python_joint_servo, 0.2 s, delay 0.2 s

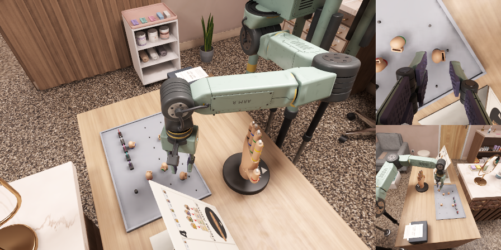R joints -81 103 87 101 77 91 -71, 668 245 78, 1 0 -100, -77 64 0, 29. Torso joints 610. Base. Camera 815 594 658, -30 -61 -74, -88 47 -3
arm.servo_j([-1.405, 1.790, 1.510, 1.760, 1.349, 1.585, -1.241])
arm.gripper.move(0.029)
torso.move(0.610)
base.move(0.000, 0.000, 0.000)

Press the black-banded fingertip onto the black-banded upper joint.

arm.servo_j([-1.405, 1.738, 1.578, 1.779, 1.409, 1.527, -1.269])
